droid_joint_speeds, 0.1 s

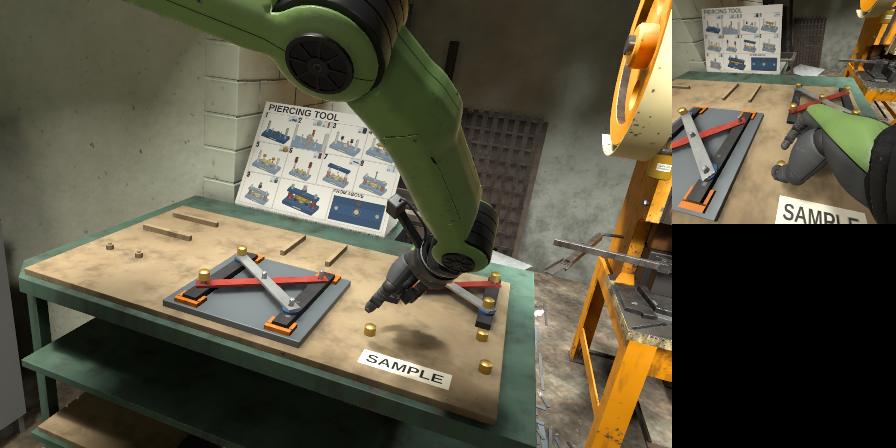R joints -49 76 60 40 117, 278 -593 78, 16 53 -83, 90 -42 -9, 16, tips 15 25 124, 15 69 125, 6 43 74, -10 40 66. Torso joints 826. Base. Camera -385 -508 427, 94 -1 -34, 2 -99 10

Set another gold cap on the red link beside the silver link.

[0.20, -0.32, 0.22, -0.69, -0.11, 0.84, 0.000, 0.000, 0.000, 0.000, 0.000, 0.000, 0.000, 0.000, 0.000, 0.000, 0.000, 0.000, 0.000, 0.000, 0.000, 0.00]
